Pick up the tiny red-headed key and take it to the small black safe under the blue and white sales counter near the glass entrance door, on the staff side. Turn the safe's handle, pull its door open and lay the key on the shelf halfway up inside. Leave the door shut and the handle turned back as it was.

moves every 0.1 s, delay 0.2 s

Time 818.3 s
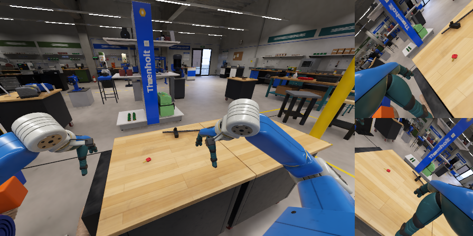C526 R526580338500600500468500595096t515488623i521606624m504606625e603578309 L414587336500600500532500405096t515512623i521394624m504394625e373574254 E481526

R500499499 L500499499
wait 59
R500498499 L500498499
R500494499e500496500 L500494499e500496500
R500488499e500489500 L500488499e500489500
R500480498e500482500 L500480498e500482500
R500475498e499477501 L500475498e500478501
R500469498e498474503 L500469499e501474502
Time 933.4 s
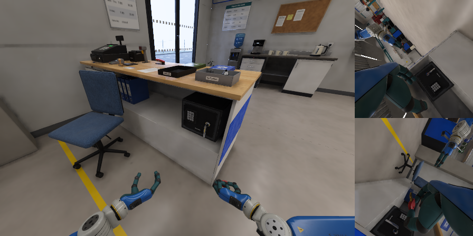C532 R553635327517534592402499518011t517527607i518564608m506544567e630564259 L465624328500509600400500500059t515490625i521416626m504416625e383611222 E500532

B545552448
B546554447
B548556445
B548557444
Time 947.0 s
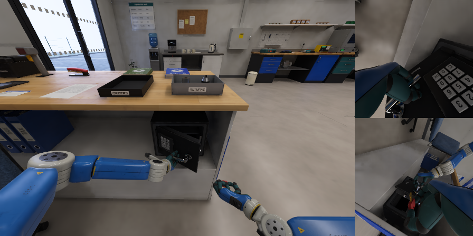C532 R553635327517534592402499518011t517527607i518564608m506544567e631564258 L496637368549501587495400504006t515465625i522445624m504442625e405579303 E500532

L476493487501520501500
L475493488501520500500i499507498
L475494490501520500500i499507498
R499498500 L474494492501520501500
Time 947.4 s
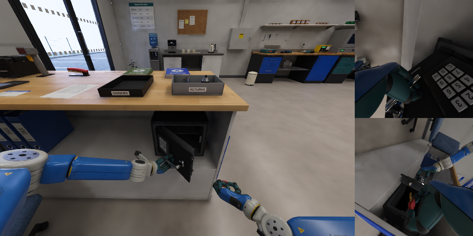C532 R553635327517534592402499518011t517527607i518564608m506544567e631564258 L489637361570500571496400504007t515465625i521443625m504442625e393571297 E500532

R494497504 L474494493501520501500
R487495511501501500500 L473494495500520501500i500507497
R477492521501502500500 L473494497500520500500
R468491530501502499500 L473494498501520500500
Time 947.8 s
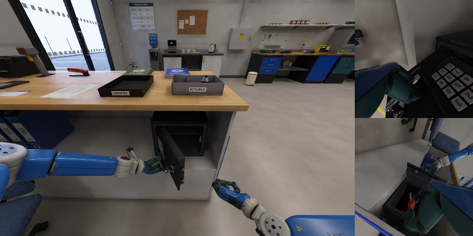C532 R552635328517534592402500518011t517527607i518564608m506544567e631565259 L481637357585500553497400505008t515465625i521442625m504442625e387561294 E500532

R462489536501502499500 L473495500501519501500
R461489538501502499500e473515544 L474495501501518501500i499507498
R460488538501503500500e469513545 L480495502500514501500
R460488538501503500500t500502498e466511543 L486495502501510500500
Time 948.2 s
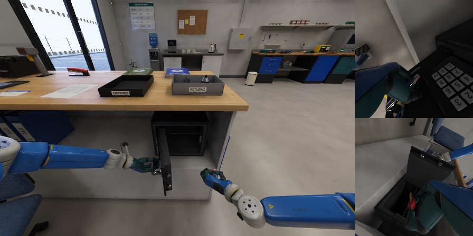C532 R539631341520533592402500521011t517527607i518564608m506544567e625572271 L470637355597500526499400506007t515464625i521443625m504442625e386555294 E500532

R460488537501502500500t500503498e464510539 Li500507499
R461488537502502500500m500500499e463507536 L498495500i500507499
R462489536502502500500m500501498
R464489534501502500500i501495498
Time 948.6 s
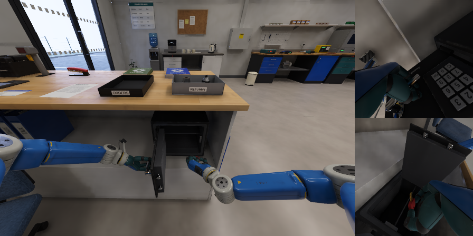C532 R524627357523531592403500525011t517528606i517564608m506544567e612576288 L465636355599500514499400506008t515464625i521441626m504442625e387555294 E500532

R472491526501502500500 Li500509497
R482493516m500500499
R492496507 Li500510497
R498497502500500500500t499501499i500496499 Li500509497
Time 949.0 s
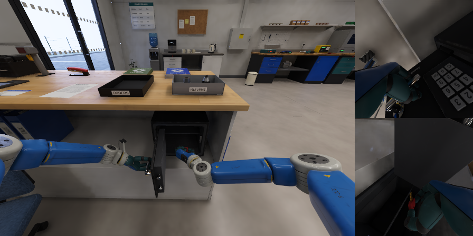C532 R511624370526529592404500528011t517528607i518564608m506545565e598578299 L465636355599499514499400506008t515464625i521440626m504442625e388555294 E500532

Rm500500501
Rm500500502 Li500510497
Rt500501499i501496499 Li499510497
Rm500499502
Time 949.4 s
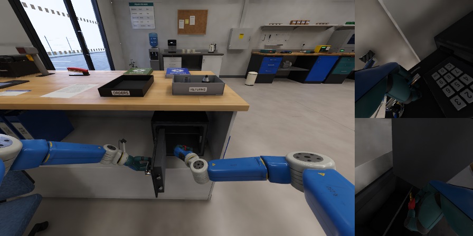C532 R509624371527529592404500528012t517528607i517564608m506544565e595579301 L465636355599499514499400506008t515464625i522441626m504442625e387555294 E500532

hold
R502498499
Li500510496
hold
hold
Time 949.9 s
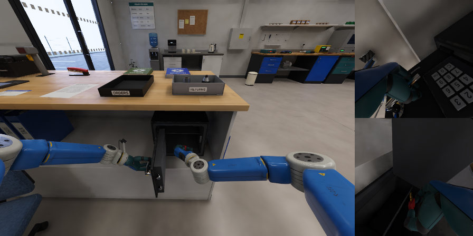C532 R510624371527529592404500528011t517528607i518564609m506544568e596578301 L465636355599499514499400506008t515464625i521441626m504442625e388555294 E500532

Li499509497
hold
Li499508498
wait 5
R501497505
R501497513
R500498526e491495507
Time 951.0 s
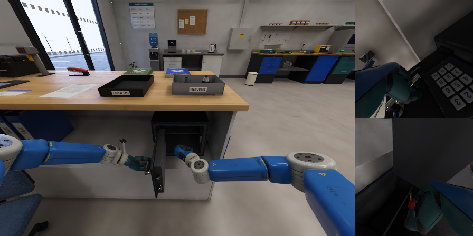C532 R510624371527529592404500528011t517528607i518564609m506543568e596578301 L465636355599499514499400506008t515464625i521441625m504442625e387555294 E500532

R500498535e488494509
R500497542e485495510
R500498544e482498510 Li499510498
R500497546e480499510
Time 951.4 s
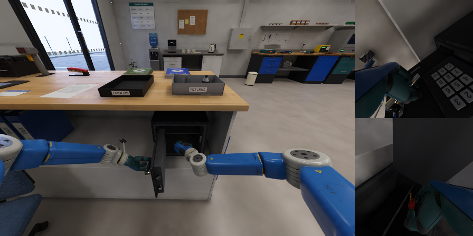C532 R510624381527529592404500528011t517528607i518564609m506543568e593577303 L465636355599499514499400506008t515464625i521441625m504442625e387555294 E500532

R501498545500499500500t500502499i501496498e478500510
R500498541i501495498m500501499e478501509
R500498536e478501508 Li500511496
R500499529i500495498m500501498e479504506
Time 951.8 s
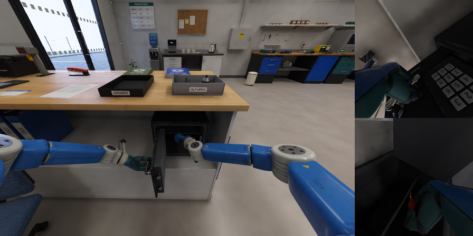C532 R510624400527529592404500528011t517528607i518564609m506543568e585576307 L465636355599499514499400506008t515464625i521440626m504442625e388555294 E500532

R501499525m500500498e480504505 Li500511496
R501501522t500503498e480506504
R500501521t500502498i501496498e479506504
R500500520t500501499m500500501e478507504
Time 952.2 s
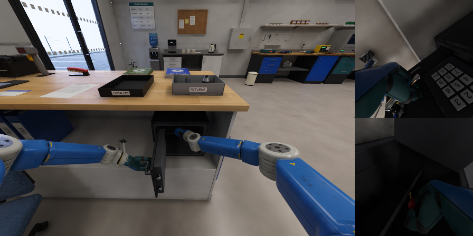C532 R510625413526529592404500527012t517528607i518564608m506545566e577577310 L465637355599499514499400506008t515464625i521442626m504442625e388555294 E500532

R500499519m500500502e478507503
R501499514t499501499e482506501
R501499508m500500502e486504502
R501499503e492503500
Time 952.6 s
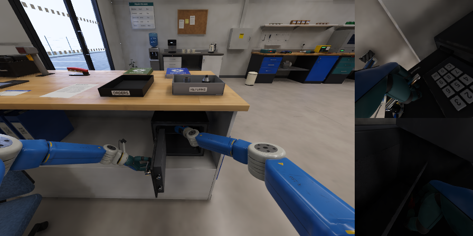C532 R509626422526529592404500527011t518528607i518564608m506544566e569579311 L465636355599499514499400506008t515464625i521442625m504442625e388555294 E500532

Re495502500
hold
hold
hold
